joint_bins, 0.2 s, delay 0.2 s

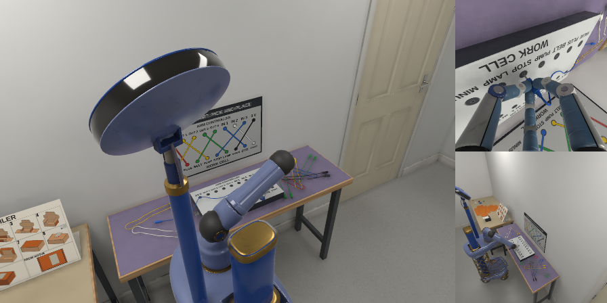R joints 99 57 40 99 7 49 -117, 343 -346 85, 50 44 -75, 57 49 66, 6, tips 0 -8 144, 12 5 146, -12 4 146. Torso joints 592. Base. Camera -584 340 1157, 69 -45 -57, -58 -81 -6

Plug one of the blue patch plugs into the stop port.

128 129 127 127 128 127 128 0 128 128 128 128 128 128 128 128 128 128 128 128 128
